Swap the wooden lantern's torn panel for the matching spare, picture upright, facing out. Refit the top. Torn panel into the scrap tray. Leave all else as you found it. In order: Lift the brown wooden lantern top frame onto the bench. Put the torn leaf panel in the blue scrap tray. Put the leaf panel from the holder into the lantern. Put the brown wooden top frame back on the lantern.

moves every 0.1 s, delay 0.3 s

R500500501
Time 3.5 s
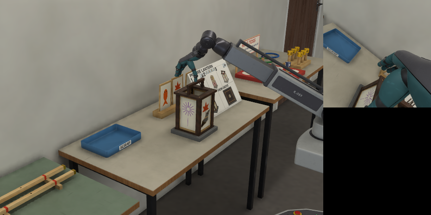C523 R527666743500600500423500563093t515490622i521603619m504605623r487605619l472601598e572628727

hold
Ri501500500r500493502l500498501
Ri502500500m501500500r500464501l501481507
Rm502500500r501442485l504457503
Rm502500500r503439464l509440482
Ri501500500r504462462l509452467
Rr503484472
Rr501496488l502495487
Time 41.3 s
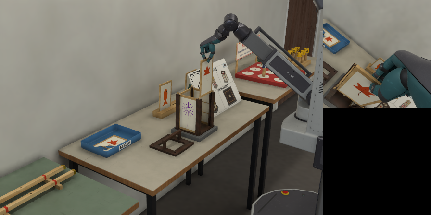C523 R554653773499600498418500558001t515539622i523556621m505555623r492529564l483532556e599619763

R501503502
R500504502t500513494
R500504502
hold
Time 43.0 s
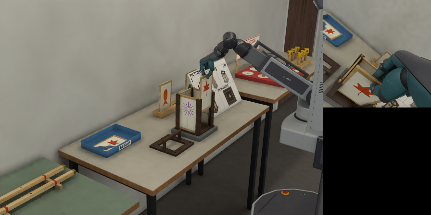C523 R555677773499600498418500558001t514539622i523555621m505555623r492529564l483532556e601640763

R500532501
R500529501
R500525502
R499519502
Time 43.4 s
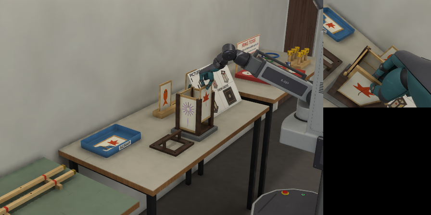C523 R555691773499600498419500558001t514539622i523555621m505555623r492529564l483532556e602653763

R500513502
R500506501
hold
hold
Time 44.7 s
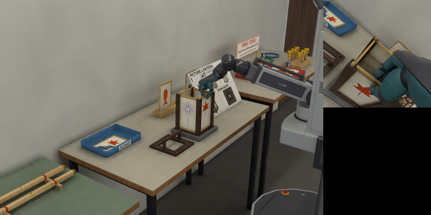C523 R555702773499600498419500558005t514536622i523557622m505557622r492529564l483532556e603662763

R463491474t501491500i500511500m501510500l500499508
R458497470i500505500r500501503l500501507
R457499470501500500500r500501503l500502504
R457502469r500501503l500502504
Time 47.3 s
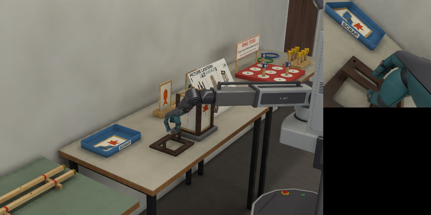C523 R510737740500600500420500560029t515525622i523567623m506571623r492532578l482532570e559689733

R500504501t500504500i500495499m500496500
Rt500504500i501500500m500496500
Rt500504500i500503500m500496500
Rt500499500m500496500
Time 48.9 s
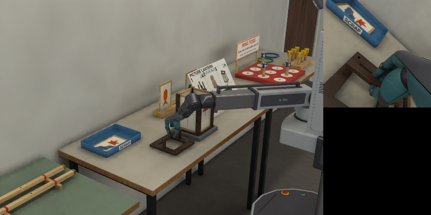C523 R510742740500600500420500560011t515534622i523561622m506560622r492530571l483530563e559692733

R500445501i499493498r500500496
R499445501
R500445502r499500497l500501499
R501445503
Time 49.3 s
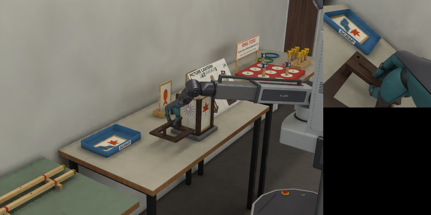C523 R510722740500600500420500560011t515534622i523561622m507560623r492529567l484530559e558676733

R505447509
R510450516
R517457525
R524467534
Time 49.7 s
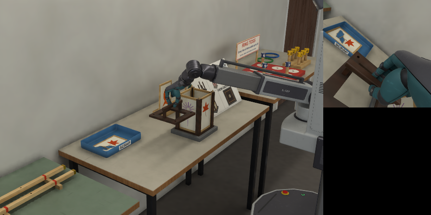C523 R510698740500600500420500560011t515534622i523561622m507560623r492529565l483531557e558655733

R529480541
R532491543
R532497545
R532500545
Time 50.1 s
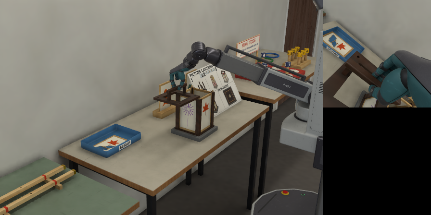C523 R517680750500600500420500560011t515534622i523561622m507560623r492529564l483531556e564639742

R531501544
R530501542
R523504532
R514509520
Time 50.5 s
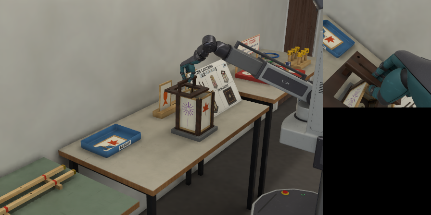C523 R531677769500600500420500560011t515534622i523561622m507560623r492529564l483531556e578639758

R506509510
hold
R500501502500501500500
hold
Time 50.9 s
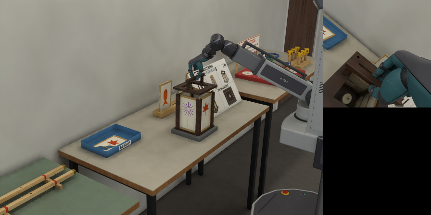C523 R542680782500600500420500560011t515534622i523561622m507560623r492529564l483531556e588641769

hold
hold
R499501501501499499500
R499503501
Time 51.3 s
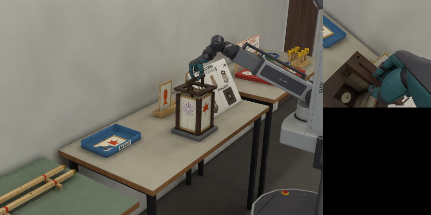C523 R542681783500600500420500561011t515534622i523561622m507560623r492529564l483531556e589643770

R499503501501499500500
R500503502500499500500
R500503502500499500500
R500504502
R500504501
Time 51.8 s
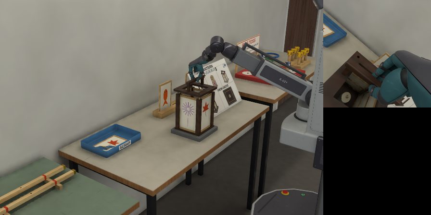C523 R542682783501600501420500560011t515534622i523561622m507560623r492529564l483531556e588644769

R500504501
R500504501
R499505501
R499505501
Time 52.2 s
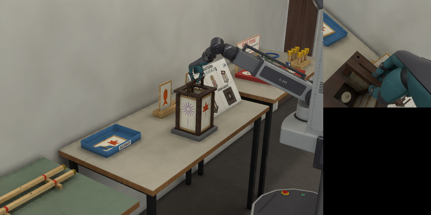C523 R542684783501600501419500559011t515534622i523561622m507560623r492529564l483531556e589645769

R500503502
R500499502
hold
hold
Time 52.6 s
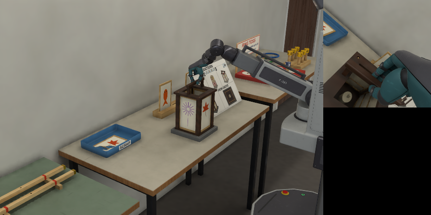C523 R542686783501600501419500559011t515534622i523560622m507560623r492529564l483531556e589647769

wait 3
R500500502t500512496i500496499m499493497
R500501502t500503499i500499500m500498499
R500500501t500499500i500501500m500501500r500500501
R500498501r500500499
R500491501i500501500m500501500r500500499
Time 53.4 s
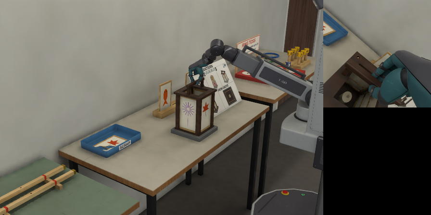C523 R542686783501600501419500559011t515534622i523561622m507560623r492529564l483531556e589647769

R500482502t500499500m500501500r500500499
R501474502t500497500i500503500m500503500
R504467501t500492500i500508500m500508500r500500503l500500502
R511462501t500490500i500513500m500511500r500501506l500499506
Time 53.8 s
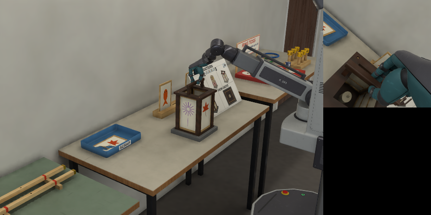C523 R542685783501600501419500559015t515532622i523562623m507562623r492529565l483531557e589646769

R518459501t500489500i500514500m499512500l500500510
R522460500t500489500i500513500m499511500l500500505
R522464500t500490500i500510500m500509500r499502505l500501503
R517473500i500505500m500506500r499502505l500501502
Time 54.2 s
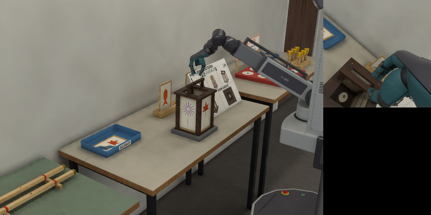C523 R544671783501600501419500559029t515526622i524570623m507569623r492529568l483531559e590634769

R510482501i500501500r500501503
R505491501i500499500r500500504l500501506
Rl500501505
R500500502r500500502l500501502
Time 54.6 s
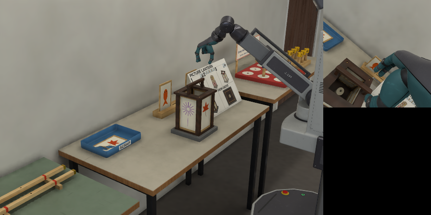C523 R553656782500600501419499559054t515514622i524584623m507581623r491531574l482531565e597621769

Rl500501501
hold
hold
Rl500500501
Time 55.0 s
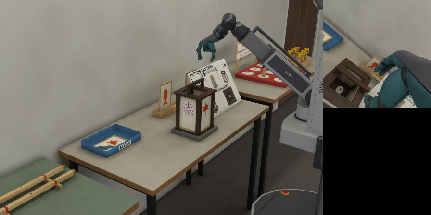C523 R554653782501600501419500559055t515513622i524583623m506582623r491531578l482532570e598619769

hold
hold
hold
hold
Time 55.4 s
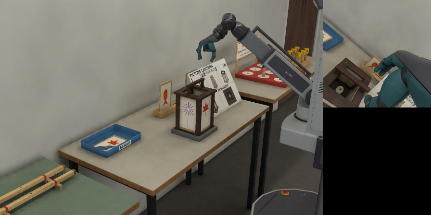C523 R554653782501600501419500559055t515513622i524583623m506582623r492531578l482533570e598619769

hold
hold
hold
hold
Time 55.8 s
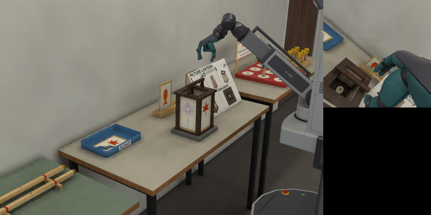C523 R554653782501600501419500559055t515513622i524583623m506582623r492531578l482532570e598619769

done
